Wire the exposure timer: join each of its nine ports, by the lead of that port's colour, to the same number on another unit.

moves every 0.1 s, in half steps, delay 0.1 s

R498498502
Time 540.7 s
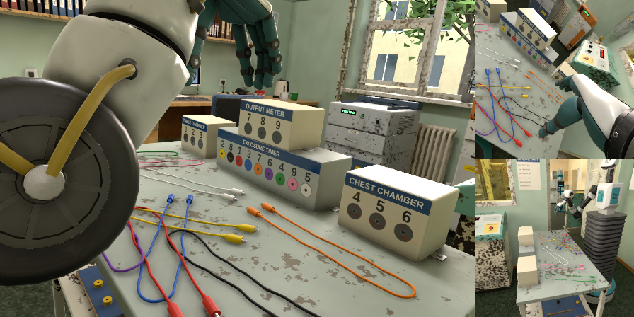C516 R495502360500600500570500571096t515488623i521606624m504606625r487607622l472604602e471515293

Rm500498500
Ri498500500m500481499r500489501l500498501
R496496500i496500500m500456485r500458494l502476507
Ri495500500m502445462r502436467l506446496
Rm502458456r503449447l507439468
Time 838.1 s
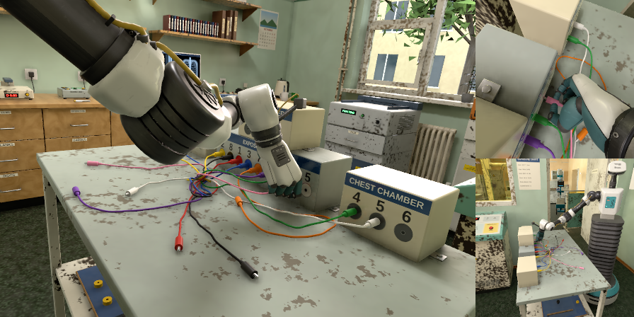C516 R532567431505583555555544429001t518535606i519557608m507545562r490543556l478542551e480513349

R502490500
R502492502
R504494504500504500500
R507492507498510502500
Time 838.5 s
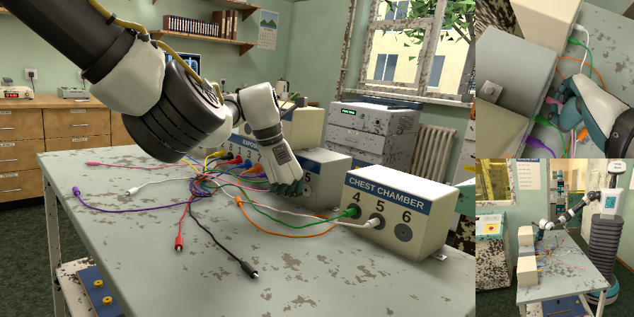C516 R533566431505583555555544429001t517535606i519557608m507545562r490543556l478542551e480513349

R509492509496512504500
R511490511498510504500
R511492511
R511492509500502500500
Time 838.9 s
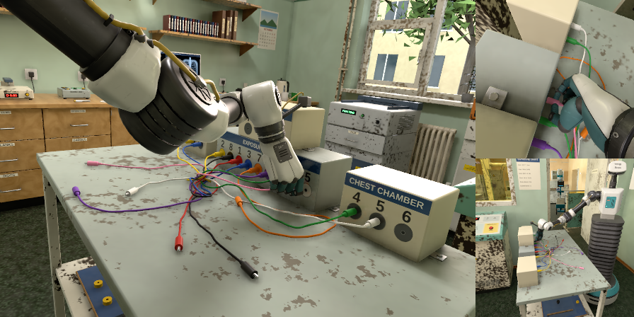C516 R534566432507584553549544425001t516536606i519558608m507545562r490543556l478542551e478512355

R509492509
hold
hold
R502494502t506522486i505477480
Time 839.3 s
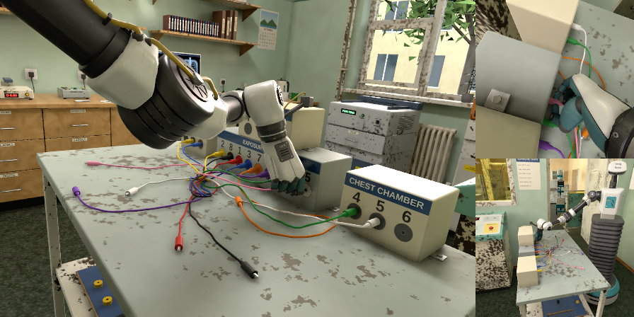C516 R534566433507585553547544423001t515536606i519558608m507545562r490543556l478542551e477511358

R494494497t506522485i505477482
R494494497
R494494497
hold
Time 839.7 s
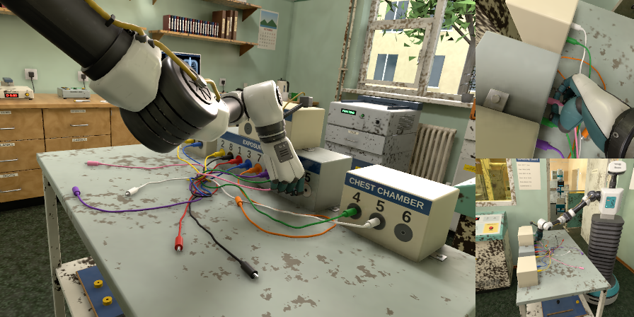C516 R534566432507584553548544424001t515536606i519558608m507545562r490543556l478542551e478512356

hold
hold
hold
hold
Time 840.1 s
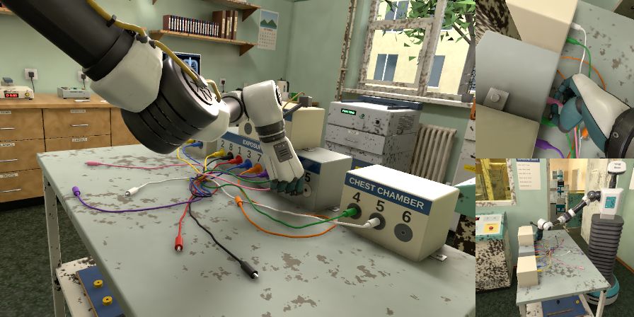C516 R534566432507585553548544424001t516535606i519558608m507545562r490543556l478542551e478512355

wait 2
Rt503518489i504482487
Rt501507497i501493497
Rt500499500i500501500
Rt500497500i500503500
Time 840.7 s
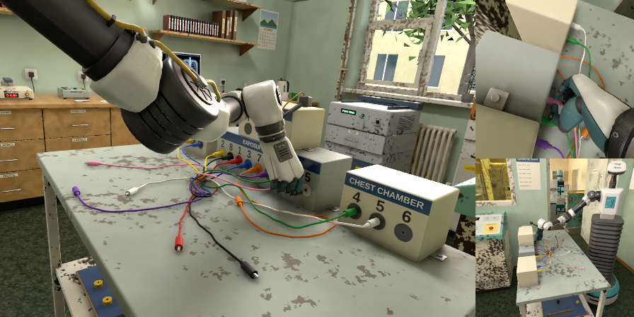C516 R534566432507585553548544424001t516535606i518558608m507545562r490543556l478542551e478512355

Rt500494500i500505500
Rt500492502i499507499m500499505r500500503l500499504
Rt501496500m500499506r500499504l500499503
Rt501499500i499503499m500500506r500498507l501498506
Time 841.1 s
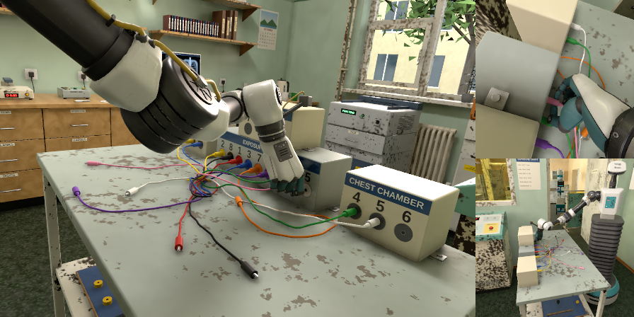C516 R534566432507584553548544424008t516531606i518562609m507545562r490543556l478542551e478512355

Rm499500506l500499503
Ri500499500m499500505r500501503l500500503
Rm500499505r500500502l500500502
Rm500500502r500500502
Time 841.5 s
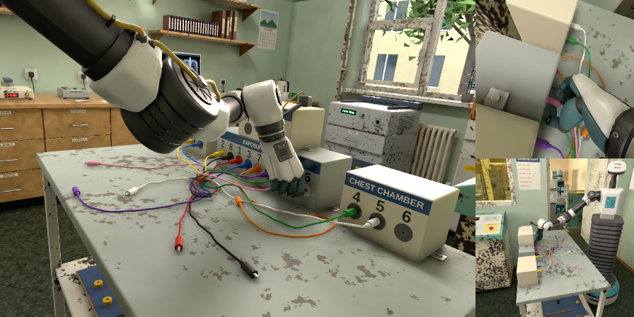C516 R534566432507584553548544424012t517528606i517566608m506544571r490541563l478540557e478512355

Rm500500502r500499502
R498494496m500500501l501500501
R497488494
R497472484500494498500r500500501
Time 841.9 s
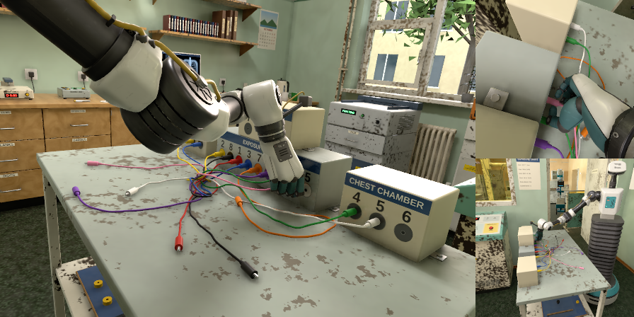C516 R534566432507585553548544424011t517529606i517565608m506544574r490541565l479539559e478512355

R494456473500484498500
R487444465498466496500
R473442468496450496500
R456460480495438494500
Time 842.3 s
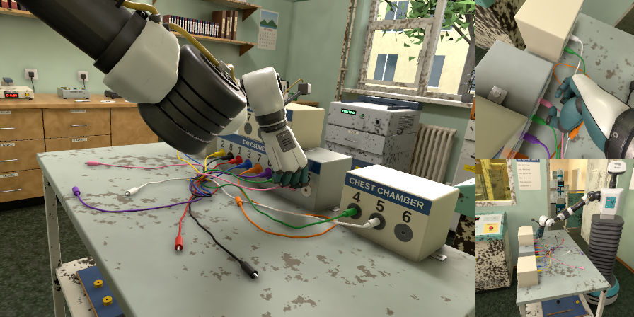C516 R532558427501585553560542432011t517529606i517565608m506544574r490541566l479540559e486508345

R444478495495430494500
R439494505497426492500
R439496511499426492500
R439500511499428492500
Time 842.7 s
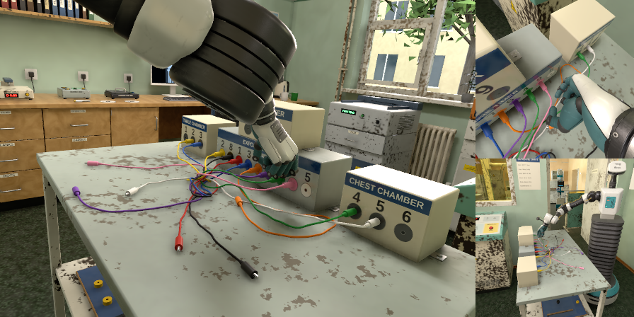C516 R521554426482587546587536466011t517529606i517565608m506544574r490541566l479540559e497497332

R439498511501428492500
R441498511503426490500
R441496511503426490500
R439496511505428492500
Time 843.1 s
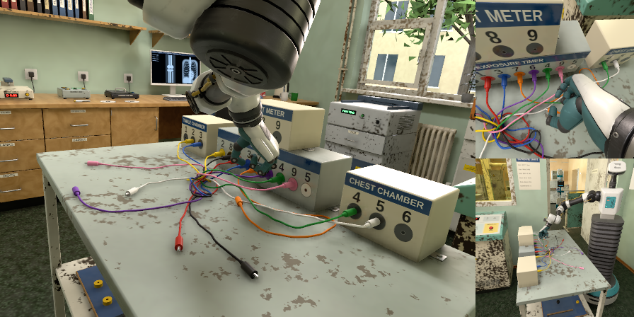C516 R508555428467588533594530514011t517529606i517565608m506544574r490541566l479540559e501488328

R439496513507430493500
R439496513507428493500
R437496513506428495500
R437496513508426495500
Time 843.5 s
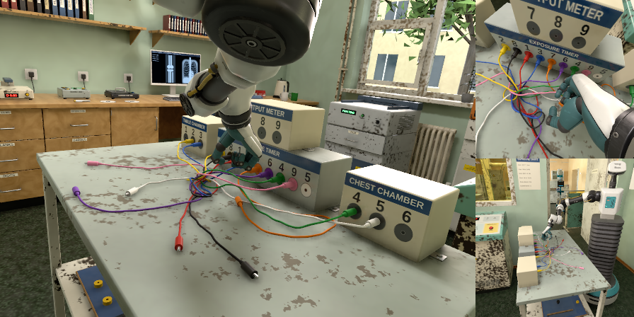C516 R498555430460589520581525553011t517529606i517565608m506544574r490541566l479540559e503482328

R437496511508428497500
R437496511510428497500
R439496513510428497500
R437500513510426499500
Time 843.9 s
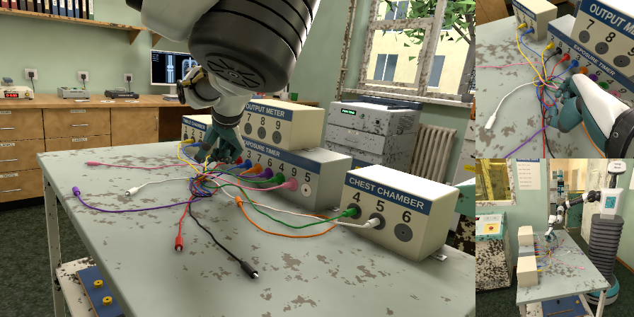C516 R485555431456590503546519587011t517529606i517565608m506544574r490541566l479540559e501489328

R437500511508426499500
R435502510510426501500
R435504510510426501500
R435510512510426503500
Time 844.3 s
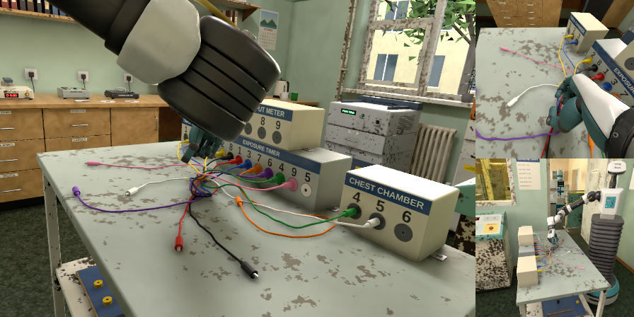C516 R472555433459590486492512599011t517529606i517565608m506544574r490541566l479540559e494502334

R435516512510426505500
R433524510508426505500
R435530509508428505500
R439530509506432504500
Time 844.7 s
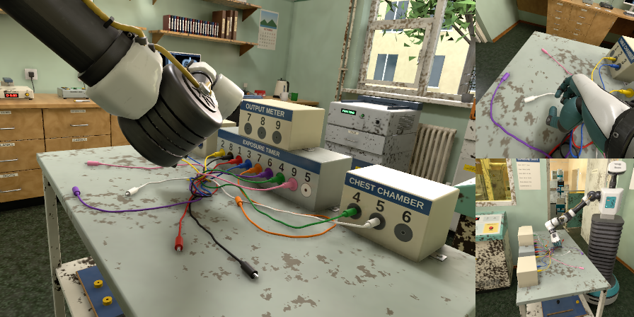C516 R459560435467590472445506583011t517529606i517565608m506544574r490541566l479540559e480514349

R447528508505442506500
R459520505504454504500
R472514502502468502500
R486504499502482500500
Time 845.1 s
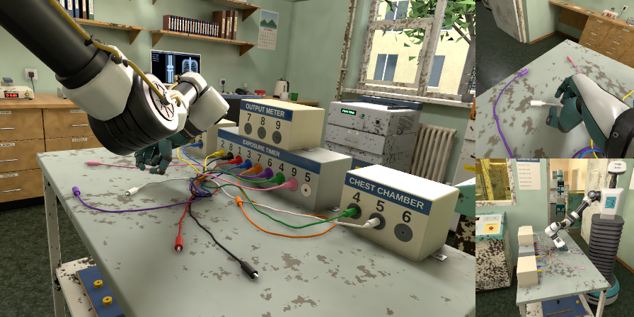C516 R450565437474590464420501560011t517529606i517565608m506544574r490541566l479540559e464517365

hold
hold
hold
hold
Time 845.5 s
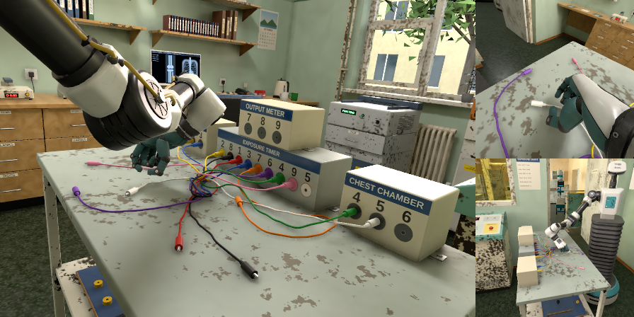C516 R449566437477590463415500553011t517529606i517565608m506544574r490541566l479540559e461516368

R489504487500490500500
R482514474500480500500
R477524464498472500500
R477528462498470500500
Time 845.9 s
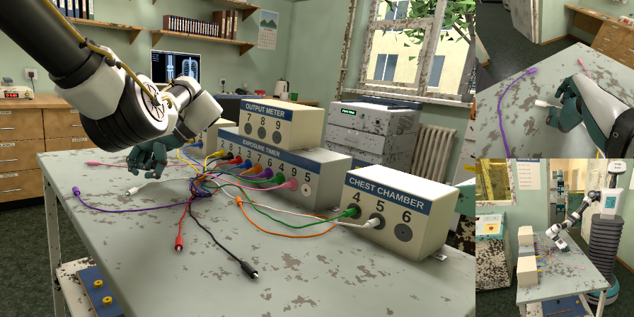C516 R447568435479590462412500547011t517529606i517565608m506544574r490541566l479540559e460517368

R480528470500478500500
R488526481502488500500
R495520488
R497514492
